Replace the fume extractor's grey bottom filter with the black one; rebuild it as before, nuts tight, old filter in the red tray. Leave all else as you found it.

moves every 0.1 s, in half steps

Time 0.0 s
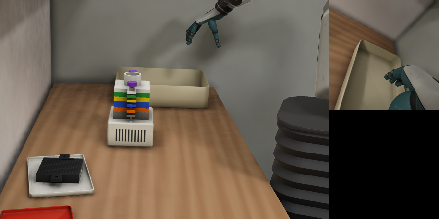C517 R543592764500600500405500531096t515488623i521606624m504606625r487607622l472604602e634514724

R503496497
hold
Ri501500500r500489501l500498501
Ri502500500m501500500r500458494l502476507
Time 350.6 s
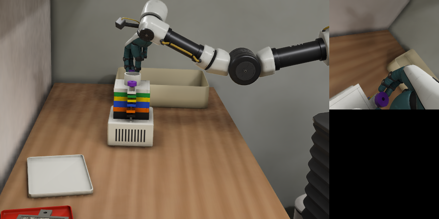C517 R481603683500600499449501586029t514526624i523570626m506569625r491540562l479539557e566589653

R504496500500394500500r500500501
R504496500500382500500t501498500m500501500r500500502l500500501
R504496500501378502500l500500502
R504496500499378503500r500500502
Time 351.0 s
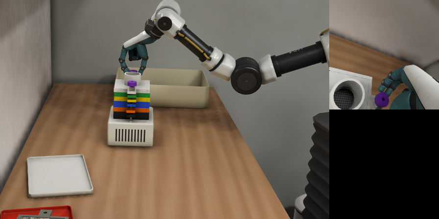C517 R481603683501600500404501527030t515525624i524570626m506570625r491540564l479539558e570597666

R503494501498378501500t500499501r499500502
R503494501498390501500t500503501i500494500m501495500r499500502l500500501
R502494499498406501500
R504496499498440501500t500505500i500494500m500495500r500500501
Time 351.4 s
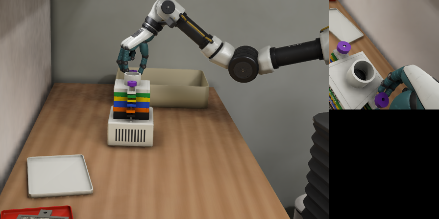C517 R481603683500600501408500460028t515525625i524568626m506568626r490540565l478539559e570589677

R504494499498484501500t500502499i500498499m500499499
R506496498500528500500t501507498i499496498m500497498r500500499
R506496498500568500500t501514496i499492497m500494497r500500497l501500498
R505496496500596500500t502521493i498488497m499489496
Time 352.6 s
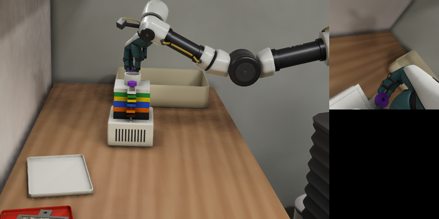C517 R481603683500600499453501588020t515531624i524565625m506565625r490540560l479540554e565586652

R505494496502534499500t500497500i500504500m500504500
Rt500497500i500504500m500504500r500500501
Rt500497500
Rt500497500i500502500m500501500r500500502l501500501
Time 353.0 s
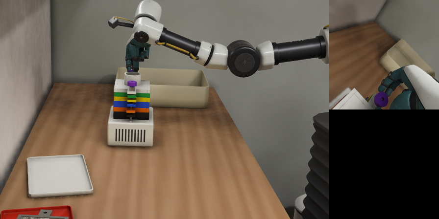C517 R481602683500600500473500596028t514527624i524570626m506570625r490540561l478540555e564581650

Rt501497500r500500502l501499503
R502496499500490500500r500500503
R502496499500478500500m500501500
R504496500500454500500t500499501r500500502l500500502
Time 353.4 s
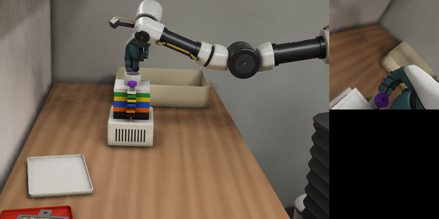C517 R481603683500600500467500594031t515524624i524571626m506570625r490540564l479539558e564583650

R504496499500432500500
R504496500500410500500
R504496500500394500500r500500501
R507496502500384500500
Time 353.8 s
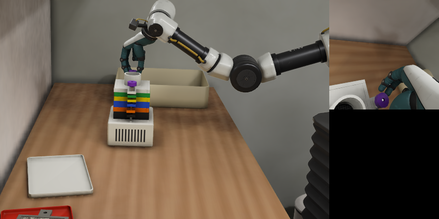C517 R481603683501600500427501569033t515523625i524571626m506571625r490540566l479539559e568595659

R504496500501380502500
R503494501498378501500
R503494501498378501500t500502500i500498500m500499500
R503494501498390501500t500506500i500494500m500495500
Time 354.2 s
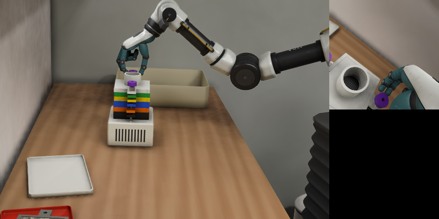C517 R481603683501600501401501483032t515524625i524571626m506571625r490540566l479539560e571594674

R504496499498410501500
R504494499498446501500t500506500i500494500m500495500
R504494499498486501500i500499499m501498500
R506496498500532500500t501507498i499496499m500498499r500500499l500500499
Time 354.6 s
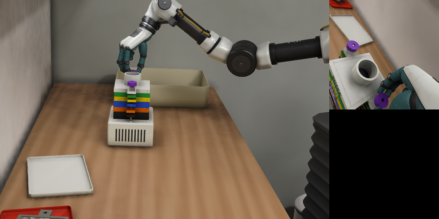C517 R481603683500600500416500446022t515529625i524566626m506566626r490540566l479539560e569586677

R506496498500570500500t501515495i499492497m500494497r500500497l500500497
R505496496500598500500t502520493i498488497m499490496
R502496495500614500500i498487496r500500497l501500497
R502494495500618500500t503519493m500490496r500500497l501501498
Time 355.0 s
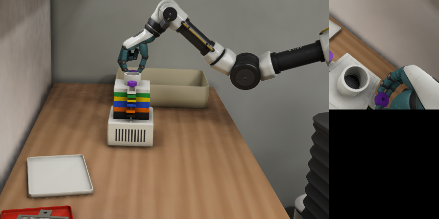C517 R481603683501600500400501491019t515532624i524566625m506566625r490540563l479539557e571596671

R502494495502622499500t503520493i498487496m500489496r500500497l501501498
R500494496502622499500r500500497l500500498
R500494496502618499500r500500497l500500498
R501494497502606499500t501511497i499494498m500495498r500500499l500500499
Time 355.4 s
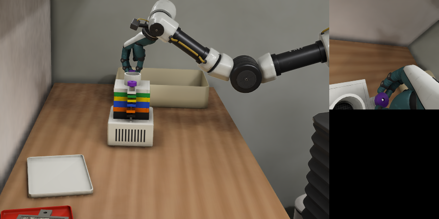C517 R481603683500600499433501574019t515531624i524565625m505565625r490540560l479540554e567593656

R501494497502590499500t500501500i500501500m500501500r500500502l500500501
R503494497502558499500t500498500i500503500m500503500r500500502
R503494497502518499500t501496500i500504500m500504500
R504496499502476499500t501496500i500504500m500504500
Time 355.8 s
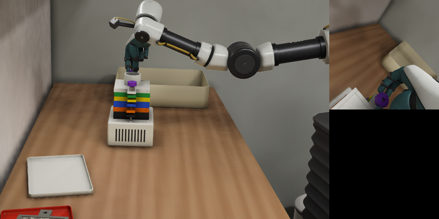C517 R481603683500600500469500595024t514529624i524568625m505568625r491540561l479540555e564582650

R504496500500440500500
R506498500500416500500t500497500i500501500
R507496502500398500500t500497500m500499500r500500502l500500502
R506496500500386500500m501499500l501499503
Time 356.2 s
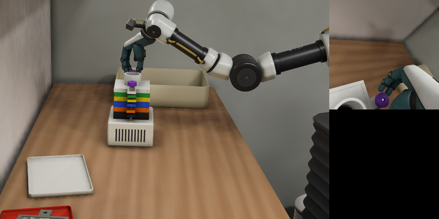C517 R481603683501600500426501567031t515525624i524571625m505571625r491540561l479540555e568594657

R504494500500380500500
R503496501498378501500t500499500r500500502l500499502
R503496501498378501500l500500502
R503496501498382501500t500505500i500495500m500495500r499501503
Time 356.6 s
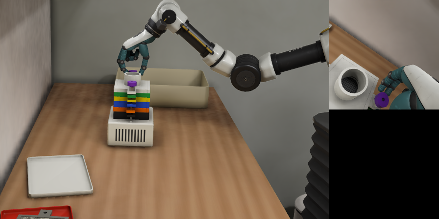C517 R481603683501600501400501492032t515524624i524571625m506570625r491539564l479539558e571595672

R502494499498402501500
R504494499498430501500i500495500m500495500
R503494497498470501500t500504500i499500500m500501500
R506494498498514501500t501503499i499497499m500498499r500500499
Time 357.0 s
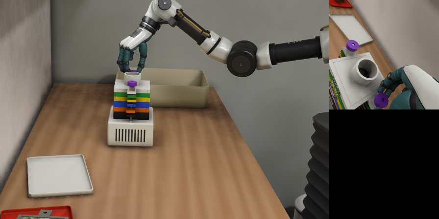C517 R481603684500600500417500445023t515528624i524567626m506566626r490540566l479539560e569586677

R506496498498558501500t501512496i499493498m500494497r500500497l500500498
R505496496500588500500t502517494i499490497m499490496l501500497
R502496495500608500500t502514496r500500497
R502494495500618500500t502515495i498490497r500500497l501501497
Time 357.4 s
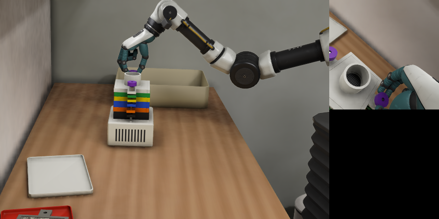C517 R481603683500600500401500483020t514531623i524566625m506566625r490540564l479539557e571596673

R502494495500622500500t503518494i498489497m500490496
R502494495502620499500r500500497l500500498
R502494495502620499500t503519494i498488497r500501497l500500498
R500494496502614499500t502513496i499492498m500493498r500500498
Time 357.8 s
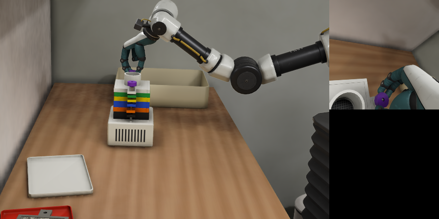C517 R481603683500600499427501568019t514531623i524565625m506565624r490540560l479540554e568594657

R500494496502598499500t501504499i500498499m500498499r500500501l500501500
R503494497502574499500t500499500i500502500m500501500l500500501
R503494497502532499500t500497500i500504500m500503500
R504494499502492499500t501497500i500504500m500503500l501500501
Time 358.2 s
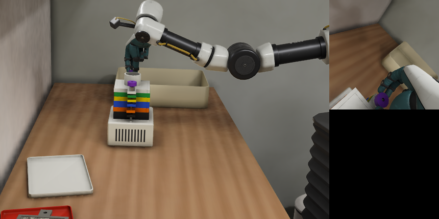C517 R481603683500600500470500595023t514529624i524568625m506567625r490540561l478540555e564582650

R504496499500452500500
R506496500500426500500i500501500
R506496500500404500500
R504496500500390500500t500498500r500500501l500499501
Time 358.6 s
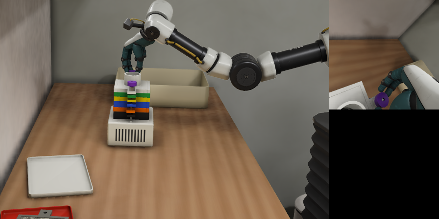C517 R481603683500600500432500573027t515527624i524570625m506569625r490540561l479540555e568593656

R504496500500382500500t500497500m500501500r500500502l500499502
R504496500500380500500r500501503l500499503
R503496501500376500500t500497500r500501503
R503496501500380500500t501502500i500497500m501497500r500500503l500500503
